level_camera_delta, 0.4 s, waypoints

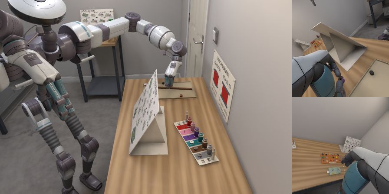R -295 374 576, 0 100 0, 77 0 -64, 119, tips 21 -14 152, 30 130 154, 6 130 155. L 124 744 1297, -3 100 -6, 36 6 93, 3, tips 24 -41 133, 27 -74 135, 9 -55 84. Base. Camera 1643, -2 53 85, 100 4 0

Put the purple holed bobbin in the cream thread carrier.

R500500500500500500500i500500500m500500500 L582487373500479499498t500497499i500501499m500500500 B500500500
